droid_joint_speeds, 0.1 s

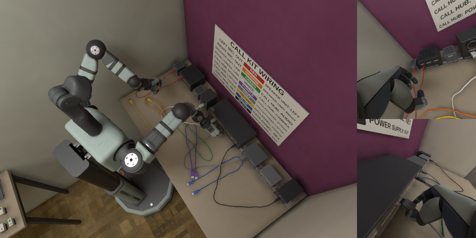R joints 100 2 15 79 57 -2 104, 548 -331 50, 44 -13 -89, -31 -95 -2, 9, tips 14 24 104, 13 53 105, 6 38 52, -8 36 47. L joints 127 12 49 122 57 22 38, 483 83 204, 7 -20 -98, -94 -34 0, 10, tips 14 -23 91, 15 -55 92, 6 -37 62, -9 -34 55. Torso joints 812. Base. Camera 66 -592 1411, 26 34 -91, 66 -74 -9

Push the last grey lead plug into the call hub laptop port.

[-0.02, 0.00, -0.01, -0.04, -0.01, -0.01, -0.02, 1.00, 0.000, 0.000, 0.000, 0.000, 0.000, 0.000, 0.000, 0.000, 0.000, 0.000, 0.000, 0.000, -0.01, 0.00, 0.00, -0.03, -0.01, -0.01, -0.02, 0.87, 0.000, 0.000, 0.000, 0.000, 0.000, 0.000, 0.000, 0.000, 0.000, 0.000, 0.000, 0.000, 0.000, 0.000, 0.000, 0.00]
